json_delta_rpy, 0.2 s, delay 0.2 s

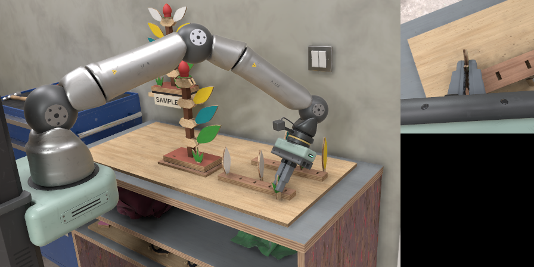R 455 -334 49, -55 17 -82, 29 96 0, 5. Base. Camera -467 -902 593, 70 63 -33, 65 -76 -8

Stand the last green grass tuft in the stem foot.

{"arm": {"position": {"x": -2.4, "y": 2.0, "z": 18.6}, "rotation": {"roll": 0.0, "pitch": 0.0, "yaw": 0.5}, "grip": 0.00}}
